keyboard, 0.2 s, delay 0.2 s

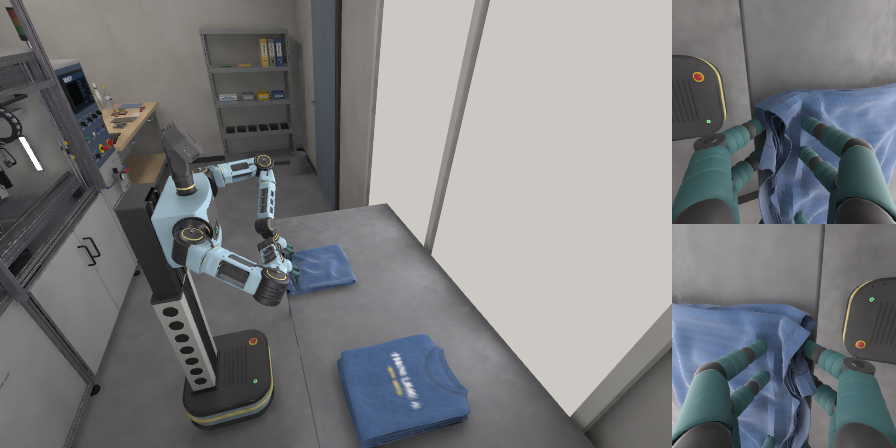R -190 960 973, 33 94 10, -90 35 -25, 32, tips 19 -25 131, 19 24 130, -19 24 131, -19 -23 130. L -234 960 1126, 33 94 9, 91 -34 25, 33, tips 18 25 131, 19 -24 131, -19 -24 130, -19 24 131. Base. Camera 1810, 0 56 83, 100 -1 0

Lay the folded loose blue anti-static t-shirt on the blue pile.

R> d1 f1 j1 z5 L> d1 f2 j1 z6
